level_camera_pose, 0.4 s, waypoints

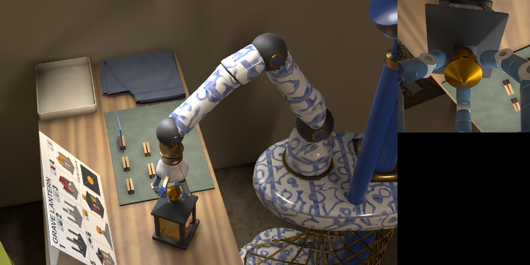R -81 1365 1060, 0 100 1, -70 0 71, 44, tips 0 -30 146, 25 15 147, -26 14 146. Base. Camera 2384, -1 73 69, 100 1 0
R480841515500600501430500571044t500500500i500500500m500500500 B500500500

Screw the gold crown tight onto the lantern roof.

R480841515501600501400501496044m500501500
